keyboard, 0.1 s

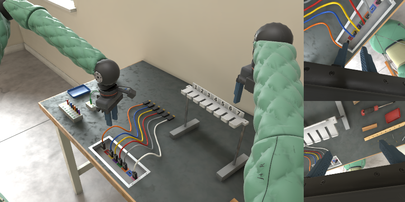R 292 453 590, 0 100 0, 53 0 -85, 110. L -153 630 755, -1 100 0, -40 0 -92, 30. Camera 818, 0 58 81, 100 0 0

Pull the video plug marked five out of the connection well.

R> s1 L> d7 f11 s9 e4
